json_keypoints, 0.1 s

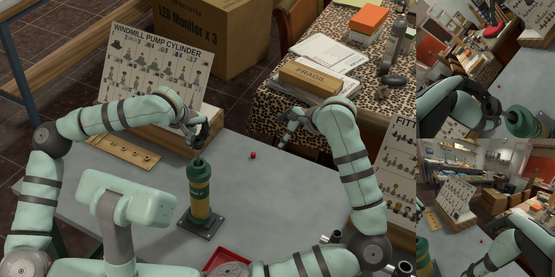R 468 -330 401, 0 54 -84, 100 0 0, 81, tips 13 -8 104, 20 87 105, 6 87 105. L 467 -118 356, 0 0 -100, -84 54 -1, 32, tips 13 -17 105, 20 -62 105, 5 -62 105. Base. Camera -414 -245 1214, 72 8 -69, 10 -100 -1
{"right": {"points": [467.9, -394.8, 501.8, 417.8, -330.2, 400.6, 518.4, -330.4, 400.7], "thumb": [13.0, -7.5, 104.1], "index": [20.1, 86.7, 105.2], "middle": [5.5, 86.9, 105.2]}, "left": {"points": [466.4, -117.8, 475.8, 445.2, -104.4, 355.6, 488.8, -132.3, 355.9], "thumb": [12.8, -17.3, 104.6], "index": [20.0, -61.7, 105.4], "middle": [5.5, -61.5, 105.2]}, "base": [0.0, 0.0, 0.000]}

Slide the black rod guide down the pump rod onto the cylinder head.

{"right": {"points": [468.0, -394.5, 501.8, 417.8, -330.0, 400.6, 518.4, -330.2, 400.6], "thumb": [12.8, -7.7, 104.5], "index": [20.5, 86.9, 104.7], "middle": [5.5, 87.0, 105.2]}, "left": {"points": [465.4, -117.5, 470.2, 450.4, -108.1, 350.1, 481.6, -128.0, 350.3], "thumb": [13.4, -29.1, 102.5], "index": [19.1, -55.9, 104.6], "middle": [5.3, -55.7, 103.3]}, "base": [-0.1, 0.0, 0.000]}
